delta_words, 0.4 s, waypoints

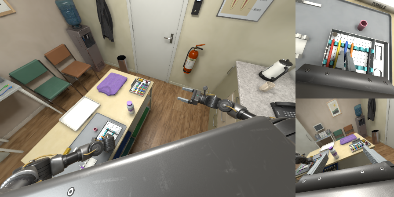R 252 583 441, -87 16 48, 50 15 86, 110. L -354 842 161, -53 82 23, 40 0 92, 7. Base. Camera 881, 0 83 56, 100 0 0

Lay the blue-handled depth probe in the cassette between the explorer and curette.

R right 1 L down 8 tipnear 1 close 7 B500500500
